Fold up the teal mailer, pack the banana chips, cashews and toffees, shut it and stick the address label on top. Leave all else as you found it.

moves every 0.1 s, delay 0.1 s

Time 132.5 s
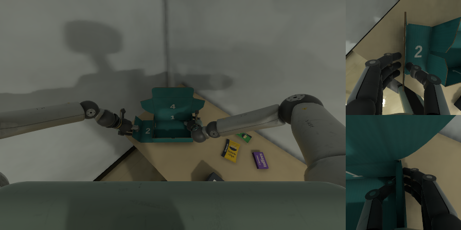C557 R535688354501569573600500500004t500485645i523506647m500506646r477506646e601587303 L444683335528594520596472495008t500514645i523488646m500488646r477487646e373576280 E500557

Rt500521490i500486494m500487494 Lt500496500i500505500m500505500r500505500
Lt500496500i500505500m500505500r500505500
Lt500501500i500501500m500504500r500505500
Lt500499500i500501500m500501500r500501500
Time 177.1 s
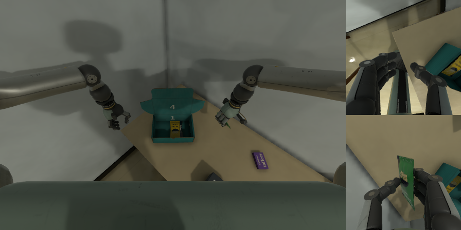C557 R569663340499600500410499456012t500485643i523514646m500515646r477515646e619559298 L431661336504600494592498540030t500525645i523477647m500477646r477477647e380563292 E500557

R448497501501510501500
R449498501501509501500e465505524
R449499500501509501500e464505522
R449498500501509502500e463507520
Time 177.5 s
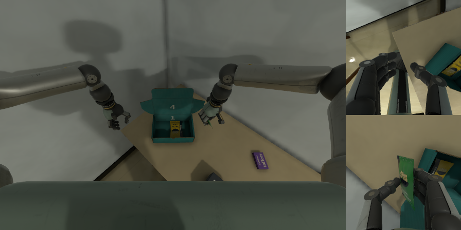C557 R549662341499600502405499468012t500485643i523514646m500515646r477515646e608560305 L431661336504600494592498540030t500525645i523477647m500477646r477477647e380563292 E500557

R448498499502509502500e462507518
R449499499502509502500e461506516
R449499500502509502500
R449499500502509502500m500498500
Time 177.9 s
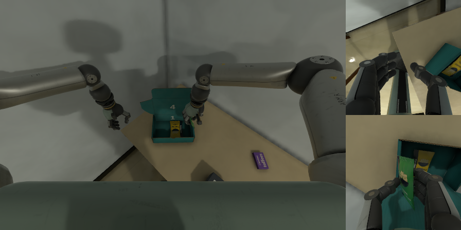C557 R523662342496600504401497483012t500485643i523514646m500515646r477515646e588564315 L431661336504600494592498540030t500525645i523477647m500477646r477477647e380563292 E500557

R451500499501509502500
R454506500501508502500
R462512500501506502500m500497499
R479509499501504501500
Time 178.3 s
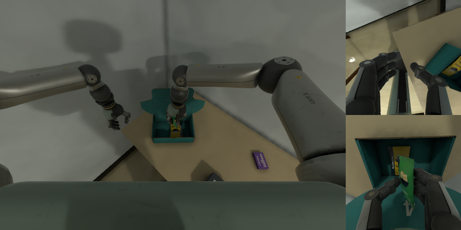C557 R505663342495600506400496495012t500485643i523514646m500515646r477515646e574567317 L432661336504600494592498540030t500525645i523477647m500477646r477477647e380563292 E500557

hold
hold
R502499499
R501502499
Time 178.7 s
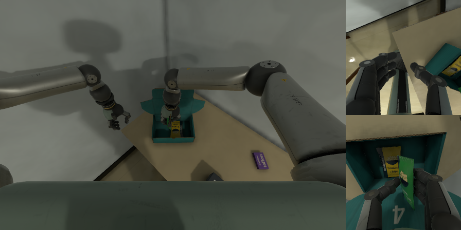C557 R499666342495600507400495498012t500485643i523514646m500515646r477515646e569569318 L432661336504600494592498540030t500525645i523477647m500477646r477477647e380563292 E500557

R499515498
R498528497
R499534497e490517497
R499534497
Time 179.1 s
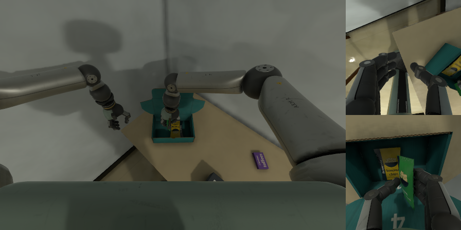C557 R498675342495600507400495498012t500485643i523514646m500515646r477515646e567575317 L432661336504600494592498540030t500525645i523477647m500477646r477477647e380563292 E500557

R499532497
R499527497
R500520498
R501513499t500504499i500498500m500498500
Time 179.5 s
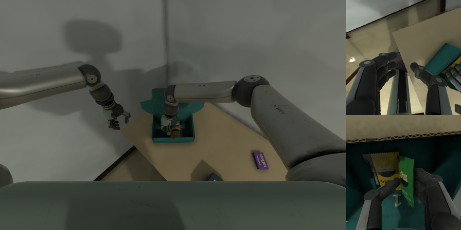C557 R498688341495600507400495498012t500485643i523514646m500515646r477515646e563582315 L432661336504600494592498540030t500525645i523477647m500477646r477477647e380563292 E500557

R500507499t500501500i500499500m500499500r500499500
R497503499t500499500i500501500m500501500r500501500
R496501499
R496500499t500499500i500502500m500501500r500501500
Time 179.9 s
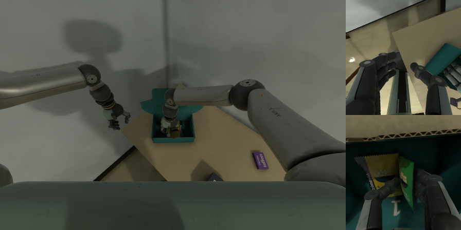C557 R497691341495600507400495498013t500484643i523515646m500515646r477515646e561583314 L432661336504600494592498540030t500525645i523477647m500477646r477477647e380563292 E500557

R497500499t500499500m500502500r500502500
R497500499t500497500i500503500m500503500r500503500
R497501499t500492500i500508500m500508500r500507500
R496501499t500487501i500511500m500510500r500510500
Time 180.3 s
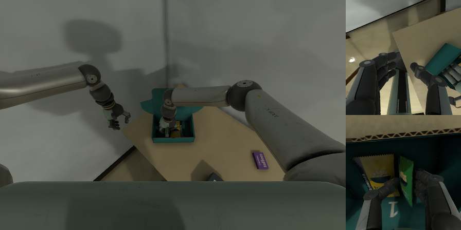C557 R495692341495600507400495498018t500483643i523517646m500518646r477518646e560584314 L432661336504600494592498540030t500525645i523477647m500477646r477477647e380563292 E500557

R496501498t500486501i500510500m500509500r500509500
R497500499t500486501m500506500r500506500
R496495499t500489501
R494490499t500492501r500502500
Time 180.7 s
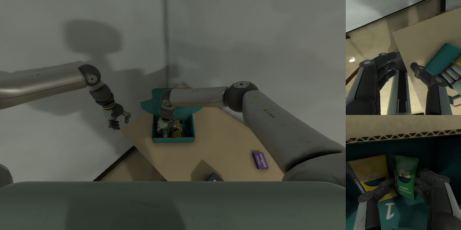C557 R493692341495600507400495498041t500469644i523528646m500528647r477527646e558584314 L432661336504600494592498540030t500525645i523477647m500477646r477477647e380563292 E500557

R495492499t500495501
Rt500502500
Rt500505500
hold
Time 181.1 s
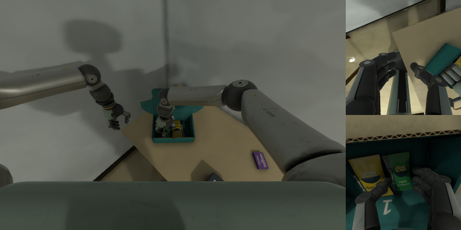C557 R491690341495600507400495498046t500465645i523528646m500528647r477529646e557583314 L432661336504600494592498540030t500525645i523477647m500477646r477477647e380563292 E500557

Rt500504500
hold
R502499499
hold
R502499499
